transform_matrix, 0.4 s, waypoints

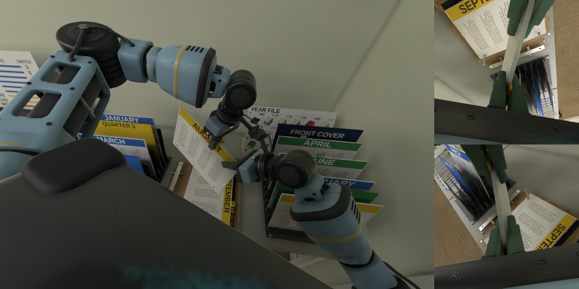R 385 167 285, 8 84 -54, 96 -20 -17, 5. L 405 230 322, -10 32 -94, -96 21 17, 5. Base. Head 30 45. Camera 102 41 681, 61 35 -71, 50 -87 0
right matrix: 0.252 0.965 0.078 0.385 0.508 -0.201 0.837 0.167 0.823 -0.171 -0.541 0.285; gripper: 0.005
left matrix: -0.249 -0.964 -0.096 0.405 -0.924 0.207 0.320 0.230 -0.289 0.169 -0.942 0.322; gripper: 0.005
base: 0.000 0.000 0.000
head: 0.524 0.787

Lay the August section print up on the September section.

right matrix: 0.252 0.965 0.075 0.385 0.508 -0.198 0.838 0.167 0.824 -0.173 -0.540 0.285; gripper: 0.000
left matrix: -0.260 -0.961 -0.090 0.404 -0.921 0.219 0.322 0.229 -0.289 0.167 -0.943 0.322; gripper: 0.021
